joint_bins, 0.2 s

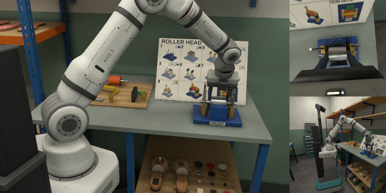R joints 39 34 93 24 44 -71, 582 -333 98, 33 10 -94, 28 -96 -1, 60. Torso joints 417. Base. Camera -446 -480 547, 83 38 -41, 42 -91 1

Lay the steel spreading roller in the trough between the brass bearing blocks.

128 130 129 129 126 127 115 128 128 128 128
